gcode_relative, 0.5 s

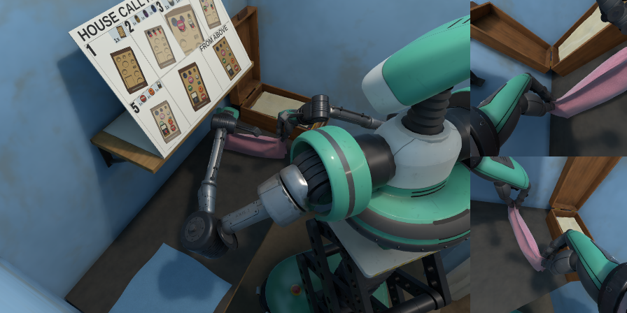R 406 115 131, -2 18 -98, 100 5 -1, 0, tips 16 37 125, 25 52 126, 7 51 125, -10 43 56, -22 42 51. L 513 274 122, 29 7 -95, -82 52 -22, 0, tips 14 -38 126, 24 -49 125, 6 -52 126, -10 -43 56, -22 -42 51. Base. Camera -268 498 912, 62 -19 -76, -33 -94 -3

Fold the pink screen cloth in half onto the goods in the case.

M100 (base) 19.1 5.8 -11.9
